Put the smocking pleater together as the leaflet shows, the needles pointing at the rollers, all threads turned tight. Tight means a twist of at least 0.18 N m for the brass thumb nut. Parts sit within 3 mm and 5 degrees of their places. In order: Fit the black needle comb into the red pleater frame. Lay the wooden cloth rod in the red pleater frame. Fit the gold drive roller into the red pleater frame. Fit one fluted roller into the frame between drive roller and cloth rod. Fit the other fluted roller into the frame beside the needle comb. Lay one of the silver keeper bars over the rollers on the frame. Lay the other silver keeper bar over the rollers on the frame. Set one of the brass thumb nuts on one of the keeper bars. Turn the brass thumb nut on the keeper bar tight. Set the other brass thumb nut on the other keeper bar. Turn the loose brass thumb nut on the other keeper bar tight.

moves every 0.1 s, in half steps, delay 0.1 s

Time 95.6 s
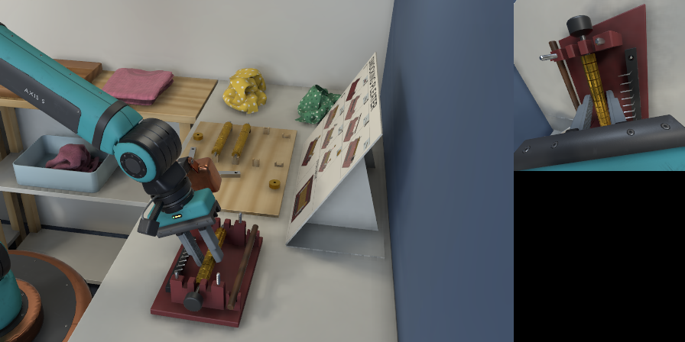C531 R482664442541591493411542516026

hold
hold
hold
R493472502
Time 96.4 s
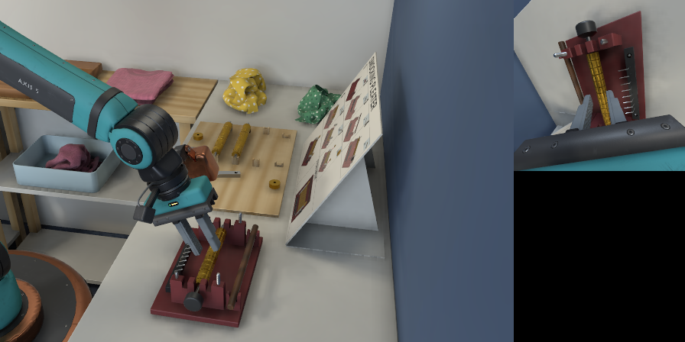C531 R480656442541591493411542516026

R495440584
R494474612500500497500
R495494621500500497500
R494506625500500497500
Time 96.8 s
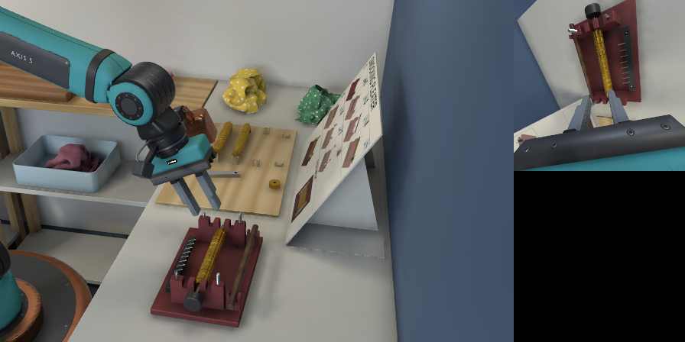C531 R480644455543590492411543515031

R492508627500498494500
R491510625
R491510625501498496500
R494508625
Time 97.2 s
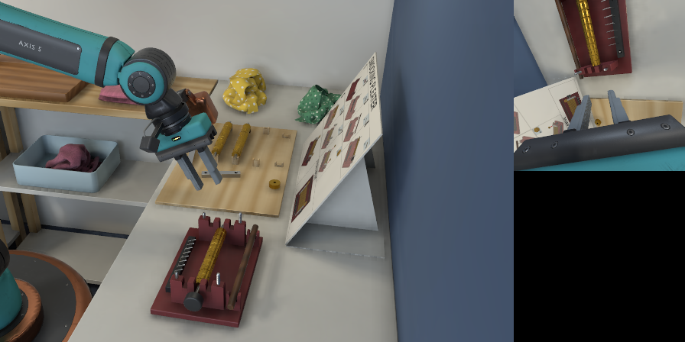C531 R479645480545589491412546515031

R494510625501500496500
R494510625
R492510627501498496500
R492510627
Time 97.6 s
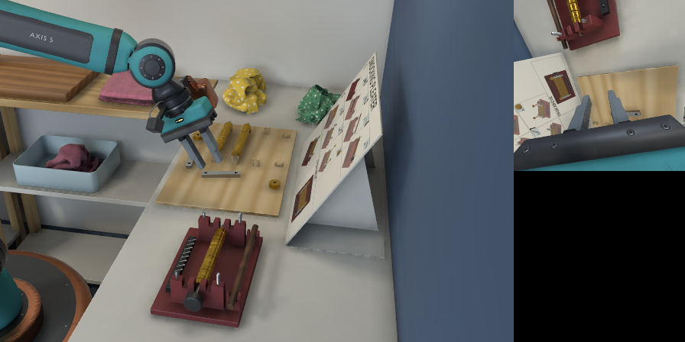C531 R478647500547588491413547515031

R491510625501498496500
R492508624
R494508625501498496500
R494510625501498496500
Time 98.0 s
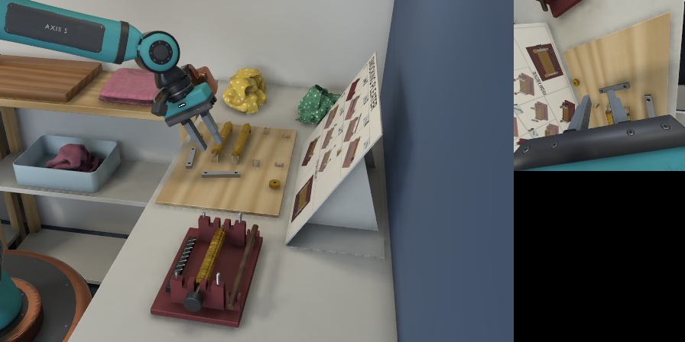C531 R477649523549587491414549514031

R494510625
R492510624501498496500
R492512621
R493518608
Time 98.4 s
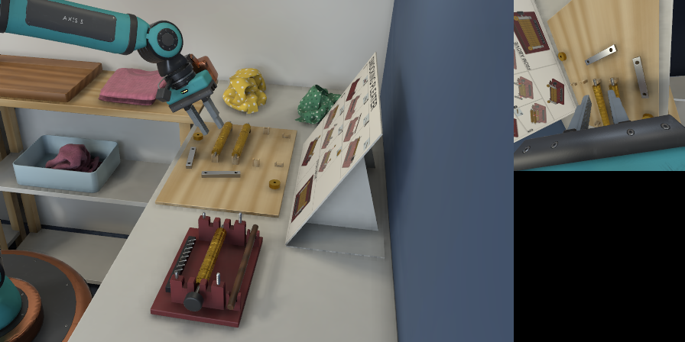C531 R476651545551586491415551514031

R494526591501500499500
R497534558
R498534530
R498524509
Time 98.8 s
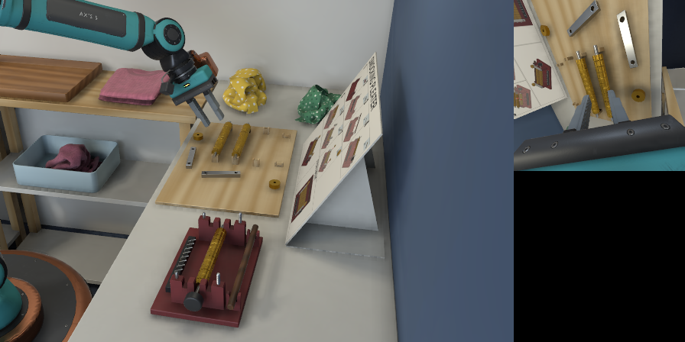C531 R476655562552585491416552514031

R497514503
hold
hold
hold
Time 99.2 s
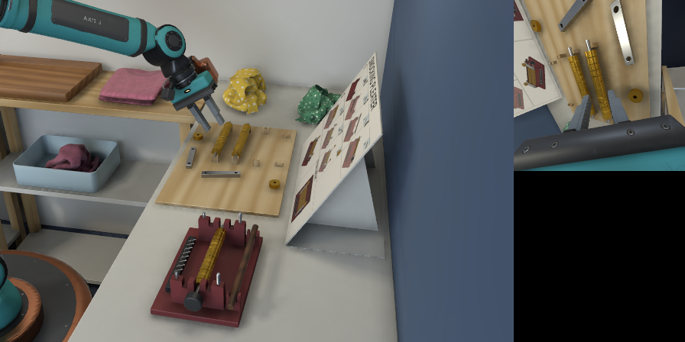C531 R476659564552585491416552514031

hold
hold
R497496497
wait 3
R505512497499498499500
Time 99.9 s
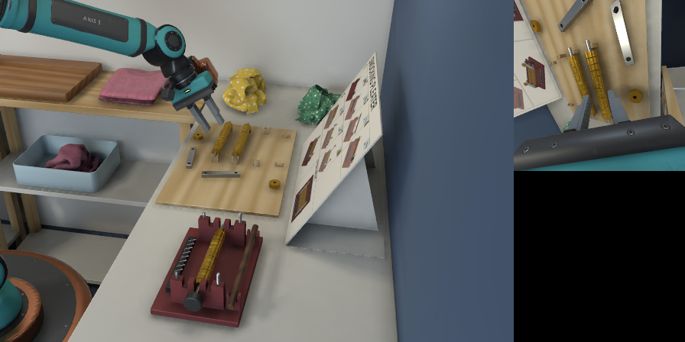C531 R475659564552585491416552514031

R512526495
R517534493
R515528495501498499500
R514524496
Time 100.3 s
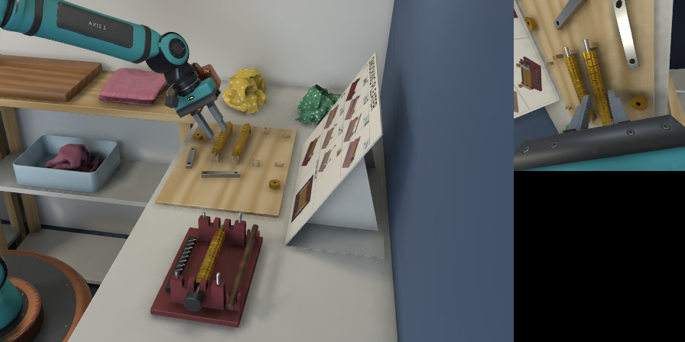C531 R478664563552585491416553513031

R511520496
R507514498
hold
hold
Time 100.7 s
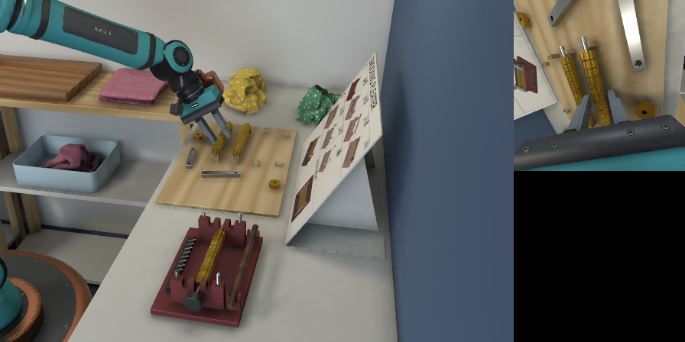C531 R480667563553585492416553513031

hold
R499496499500500500469
hold
hold
hold
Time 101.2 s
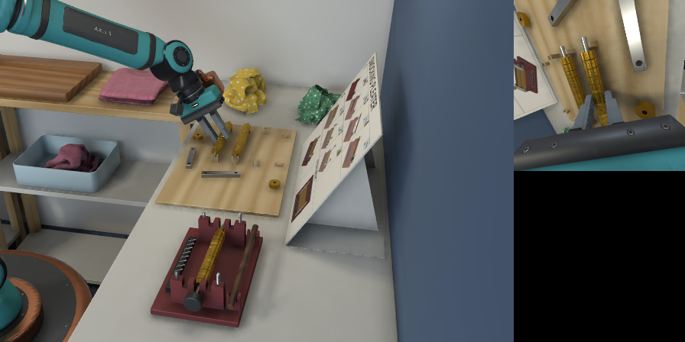C531 R480667563552585492416553513021

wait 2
R497466497
R498436490
R501410466
R504410435503500500500
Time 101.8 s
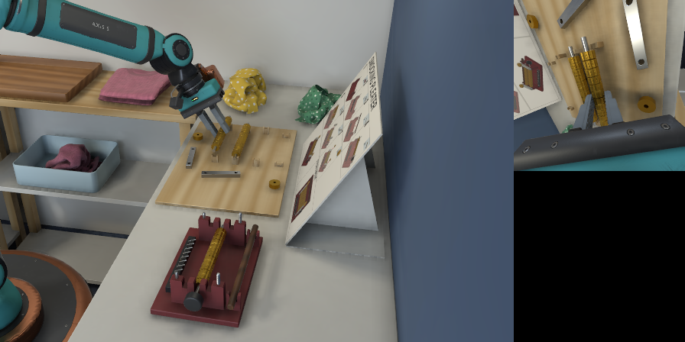C531 R480661562552585492416553512020

R507430405
R508454385504502501500
R511472376
R511478373501500501500
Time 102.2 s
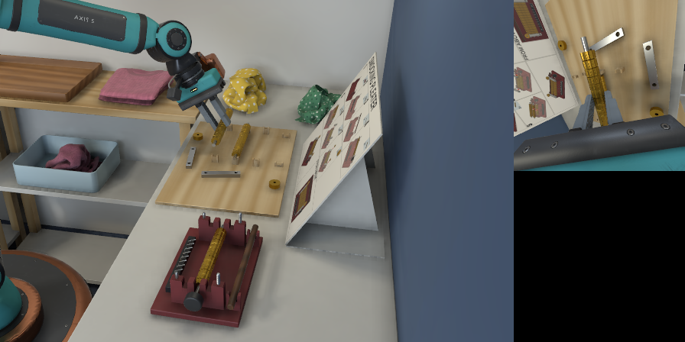C531 R482650544551586494416552514020

R511480373501500501500
R509480372503500500500
R509480372503502500500
R509480372501500501500
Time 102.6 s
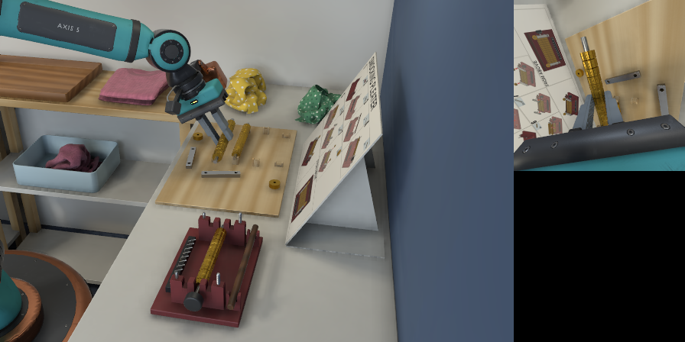C531 R484647521551586496415551515020

R512480372502500504500
R512482372503500508500
R509484372504502514500
R506488372503502521500
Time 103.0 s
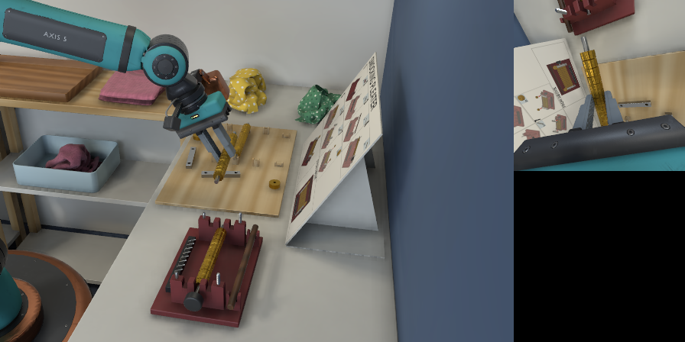C531 R486644498547588499413547516020

R503488372502502528500
R502492377502500537500
R500492382501500541500
R500496391501500544500
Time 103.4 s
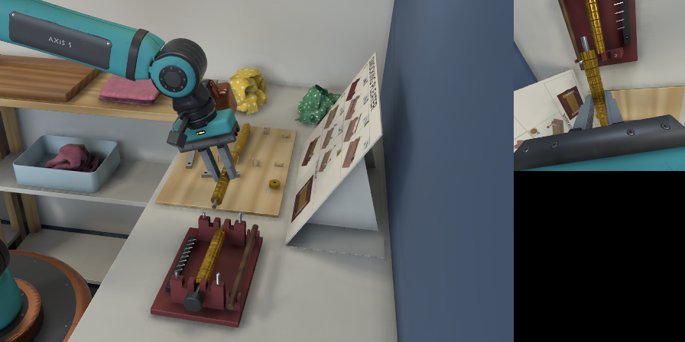C531 R487643475530595501406530516020

R498496397501502544500
R498496400501502547500
R498498402501502547500
R498506405501500544500
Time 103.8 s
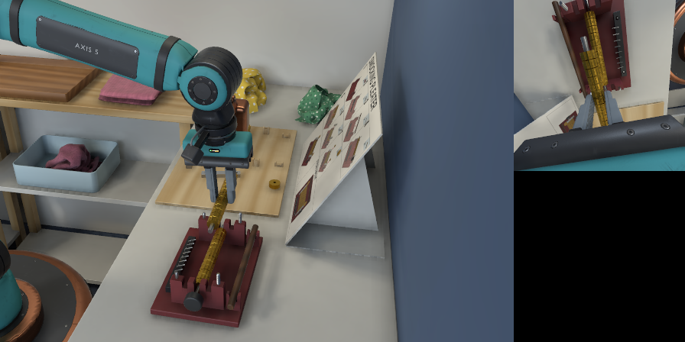C531 R486643457503600503402503517020

R498528421501500538500
R499546438500500530500
R499554465
R498546485
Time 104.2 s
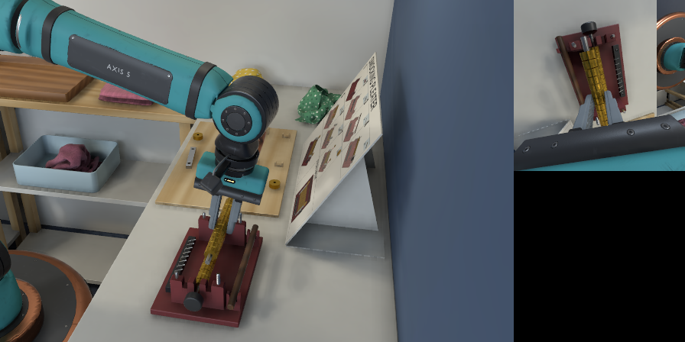C531 R486649443481598504403481517020

R497528497499500501500
R499512501
hold
hold
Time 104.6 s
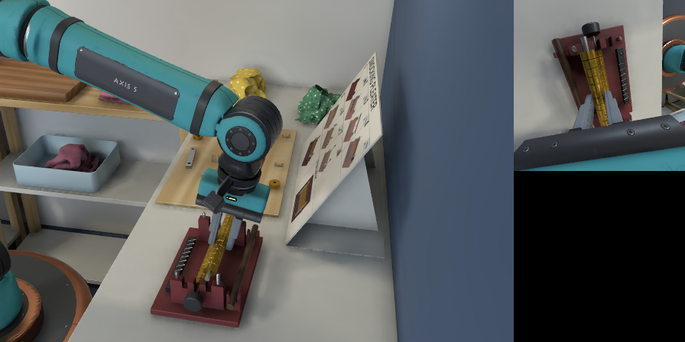C531 R486654442480598504404479517020

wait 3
R499496501
hold
hold
R499498501
R499504501
R499508501
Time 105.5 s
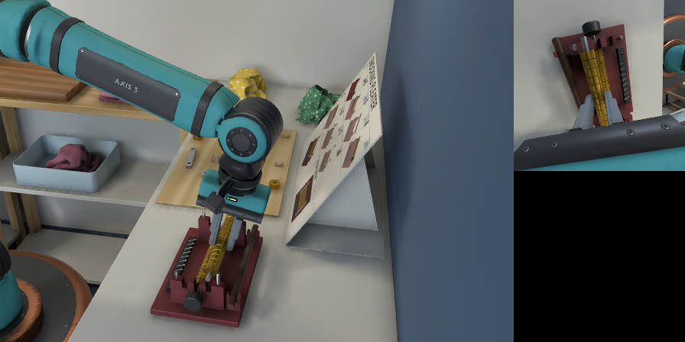C531 R486655442480598504404479517020

R499512501
R499514501
R499516501
R499516499
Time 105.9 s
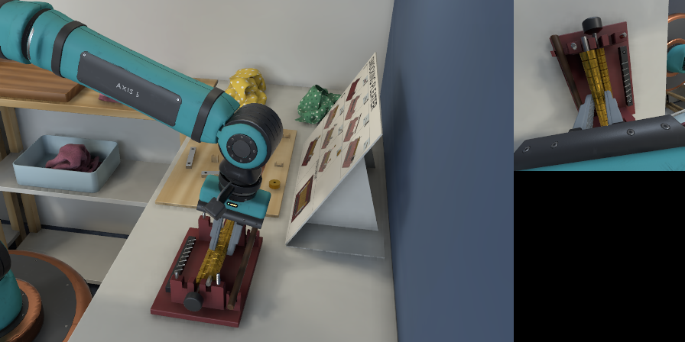C531 R486658442480598504404479517020

R499512499
R499506499
R499500501
hold
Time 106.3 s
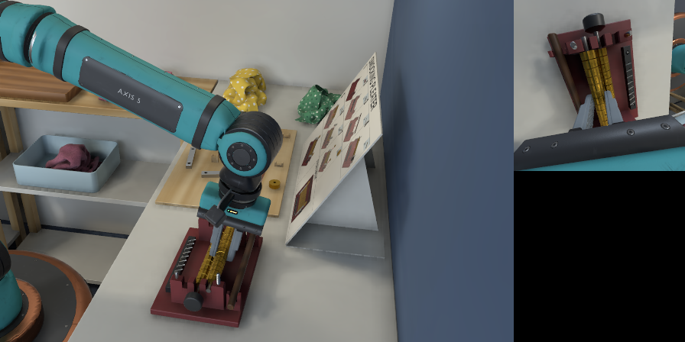C531 R486661442480598504404479517020

R499496501499500501500
hold
hold
R497498500500500500510
R497498500499500499506
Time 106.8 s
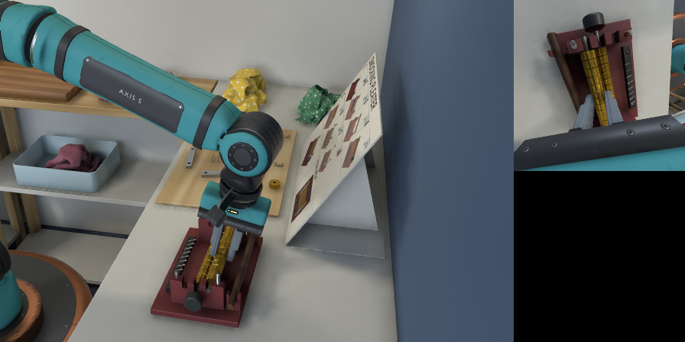C531 R486661442479598504404479517020

hold
hold
hold
hold
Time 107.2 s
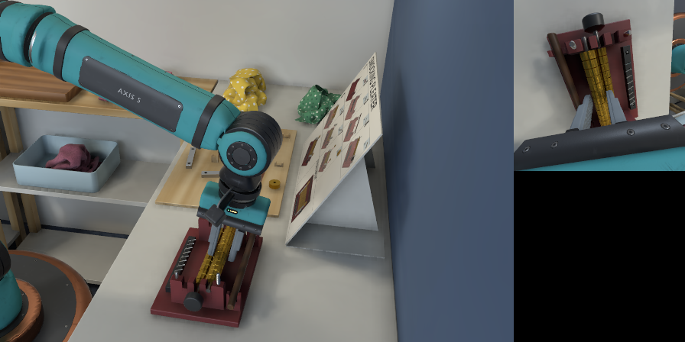C531 R486661442480598503404479517026

hold
R503470500
R504442501500500500505
R507412514500500494500
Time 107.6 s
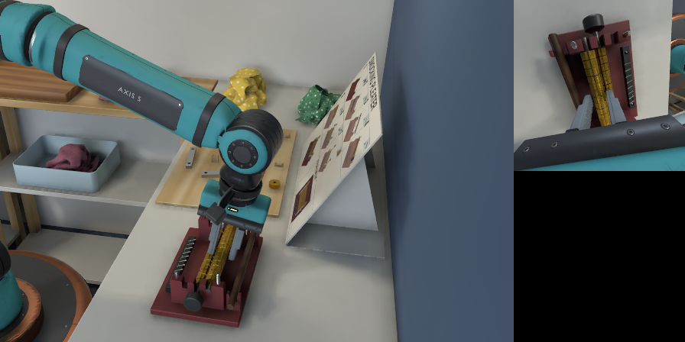C531 R487658442479598503404479517027

R503406532499500486500
R502426558500500473500
R502458579498500463500
R503486593497500458500
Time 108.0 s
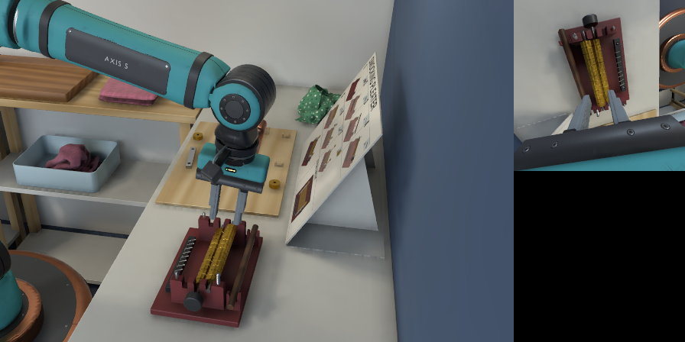C531 R488644449490599503402490517031

R505496597497500455500
R505500597499500453500
R505500600499500453500
R504500607497500455500
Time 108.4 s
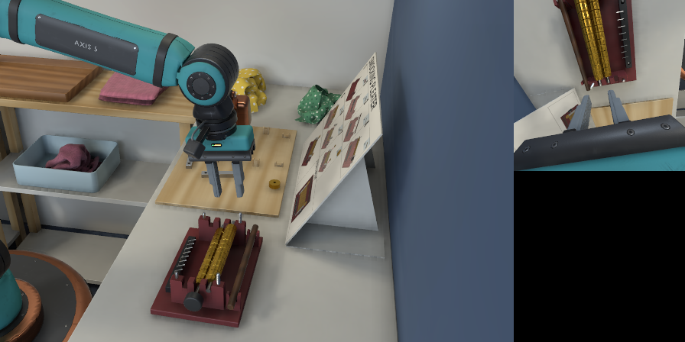C531 R489643466517598500403517517031

R502502616499500456500
R501504623498500460500
R498506626498498466500
R497508628497498476500
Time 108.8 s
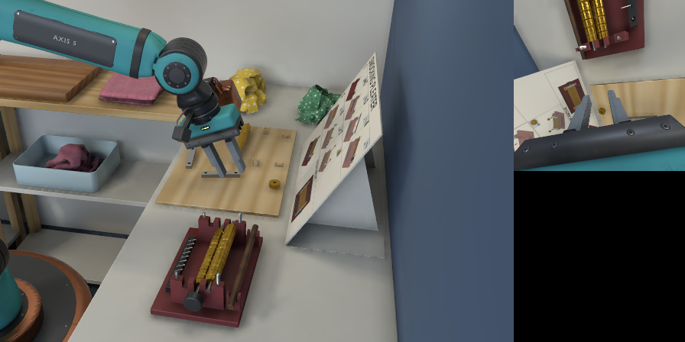C531 R490644487542591498411541517031

R495510629497498482500
R494512631
R492514629498500493500
R492514629497500497500
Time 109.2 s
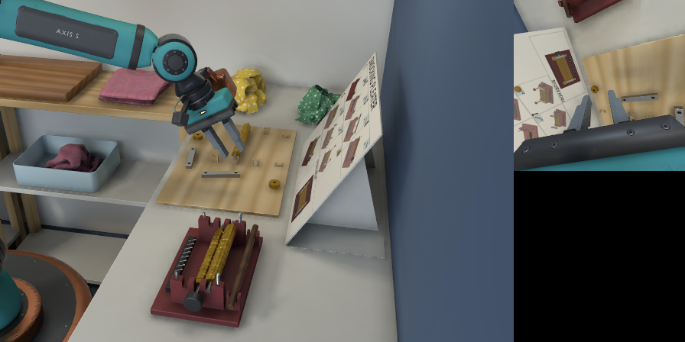C531 R489646511551586496415551515031

R491514628497500497500
R491516628497500497500
R491516628
R492516629497498497500
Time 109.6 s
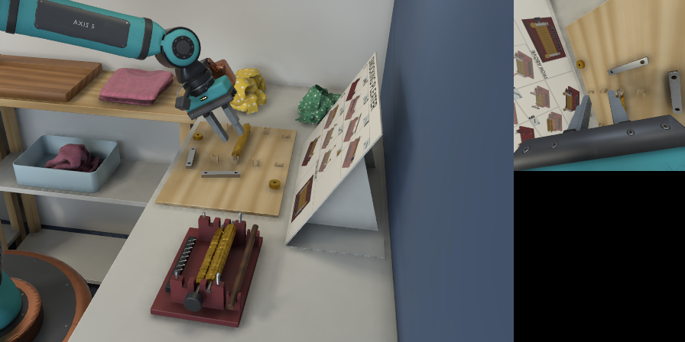C531 R488649534552585493416553515031

R492516624
R493524611499500499500
R493528593499500499500
R494536561
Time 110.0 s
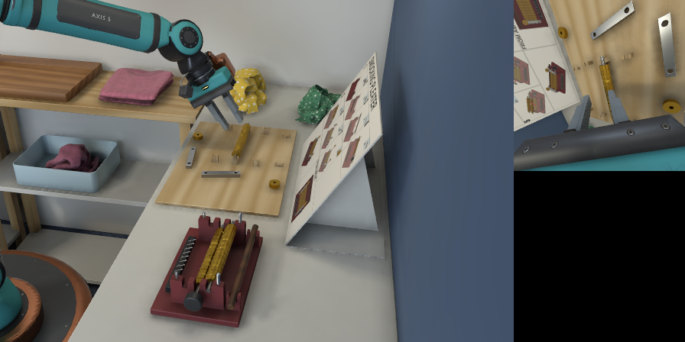C531 R488653556553584492417554514031

R496536531
R496526510
R497512503
hold
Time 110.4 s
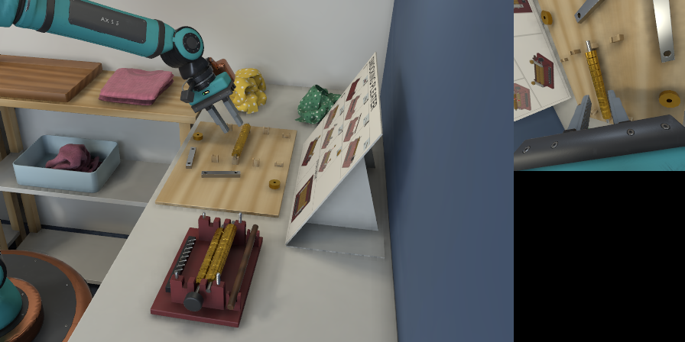C531 R487659562553584491417554513031

hold
R499498499
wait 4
R497496497
hold
hold
hold
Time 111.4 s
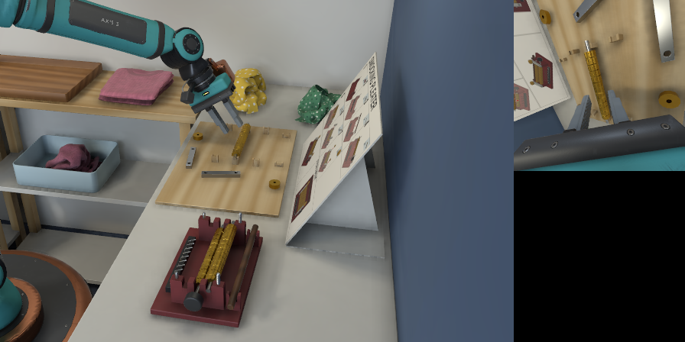C531 R487659562553584492417554513031

R505512497
R515524495
R521532494
R520530496
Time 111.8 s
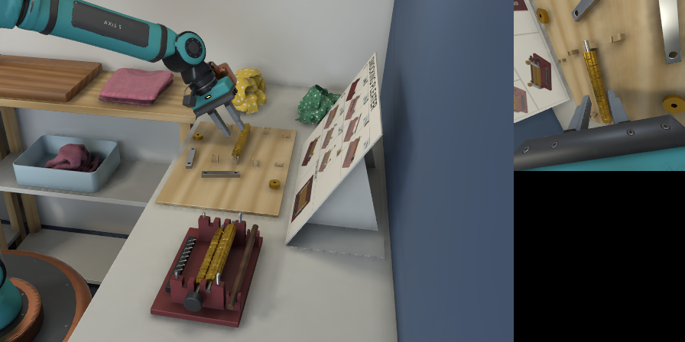C531 R490663561553584492417554513031

R514524496
R511520496
R507512498
hold
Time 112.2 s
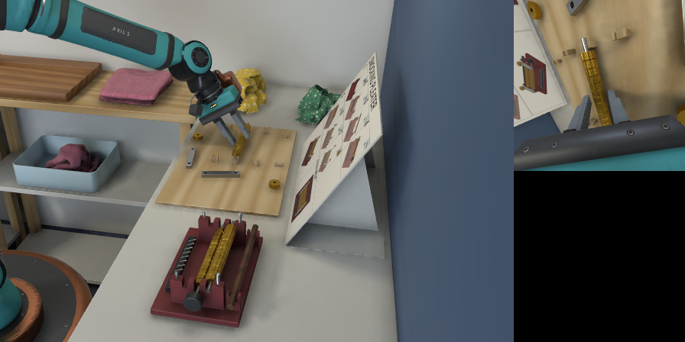C531 R492667561553584492417554513031

hold
hold
R499498499499500499469
R499498499
hold
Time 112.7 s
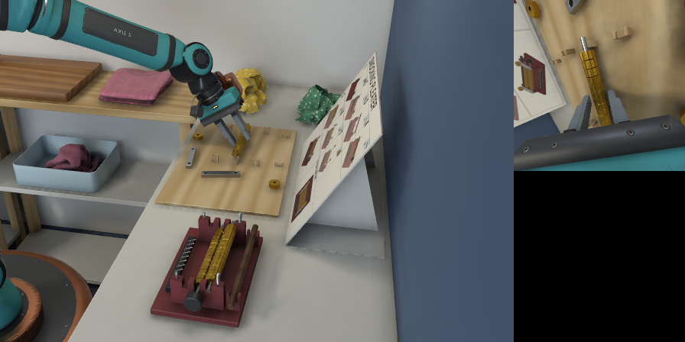C531 R492667561553584492417554513028

hold
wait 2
R497466497
R497436492
R494410465503500500500
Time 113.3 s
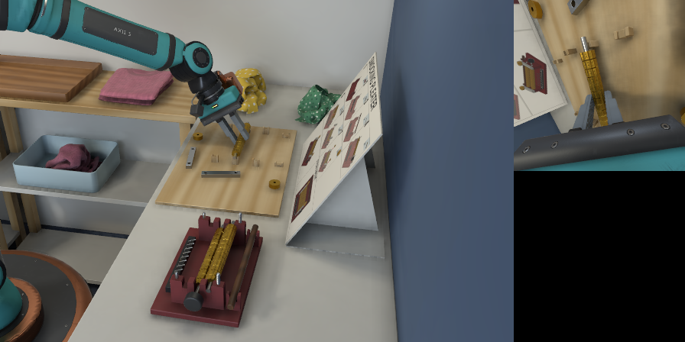C531 R493665561553584491417554513020

R489408434
R487428403504500501500
R486454386503500503500
R485474378503500503500
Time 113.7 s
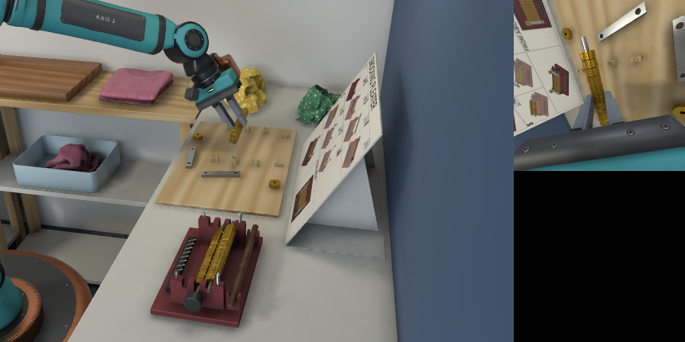C531 R491651548553585493416553514020

R484478373503500503500
R484478373
R484478373504500501500
R484480373
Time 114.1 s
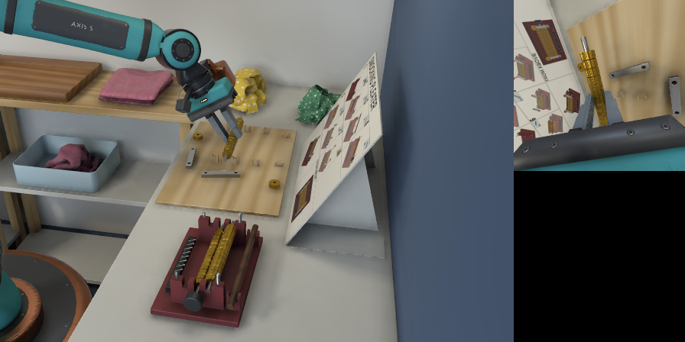C531 R488648525551586496415551514020

R485478372503500503500
R482480372502502504500
R482482372502502507500
R482484372502502510500
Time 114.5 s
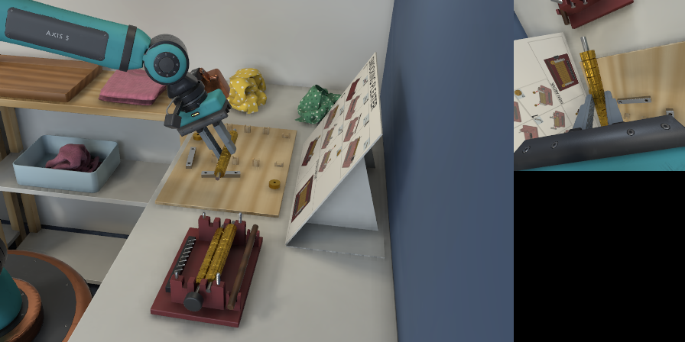C531 R486645502549587498414549516020

R482486372501502514500
R482488372500502516500
R481490371498502520500
R481490371497502524500
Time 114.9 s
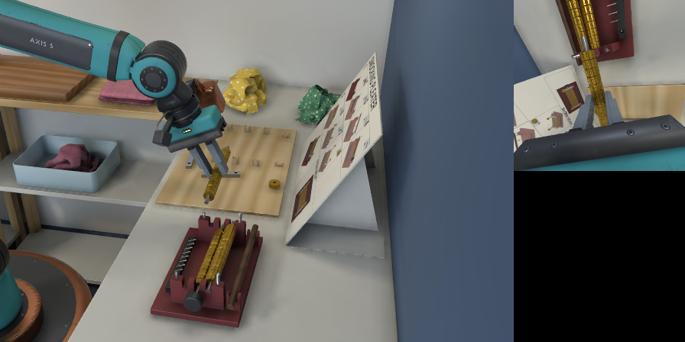C531 R482643479542591499411541517020

R479494370497502527500
R479498372497502527500
R480506378497502527500
R483528402496502523500
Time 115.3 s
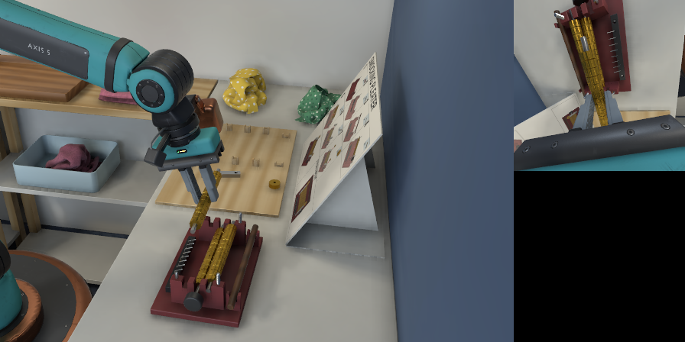C531 R479643456527596498405527517020

R488548428497502516500
R493556462498500509500
R496546483499500504500
R499528499
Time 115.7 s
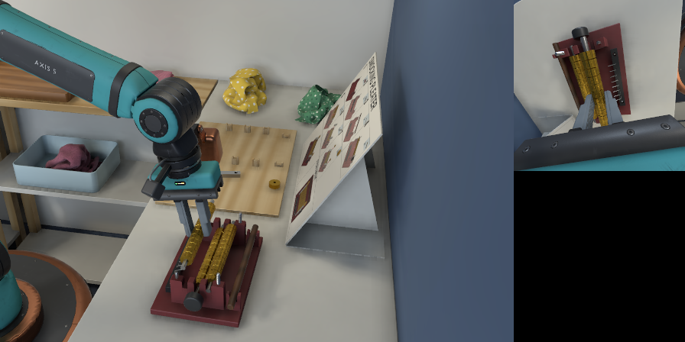C531 R477652443518598497403518517020

R499512501
hold
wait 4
R499496501
hold
